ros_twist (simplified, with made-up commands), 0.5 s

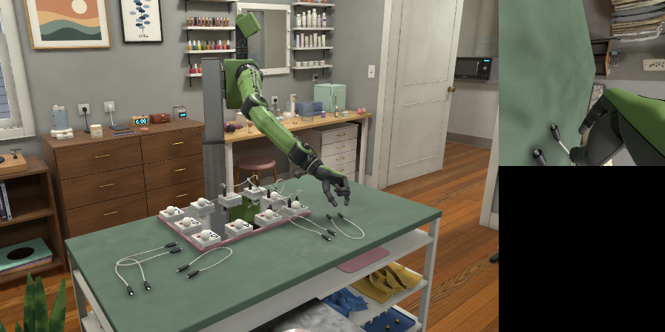R 301 -831 893, 5 -76 -65, 99 10 -4, 12, tips 15 28 125, 15 66 125, 7 43 74, -10 40 66. Base. Camera -128 -2048 1415, 9 95 -29, 99 -11 -2

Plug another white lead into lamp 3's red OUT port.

twist: {linear: {x: 0.004, y: 0.004, z: -0.077}, angular: {x: -0.12, y: -0.09, z: -0.02}}
gripper: {position: 0.003}
thumb: {thumb_x: 0.001, thumb_y: 0.007, thumb_z: -0.001}
index: {index_x: 0.001, index_y: -0.008, index_z: 0.000}
middle: {middle_x: -0.001, middle_y: 0.001, middle_z: 0.000}
ring: {ring_x: 0.000, ring_y: 0.000, ring_z: 0.001}
cmd_vel: {linear: {x: 0.000, y: 0.000}, angular: {z: 0.000}}
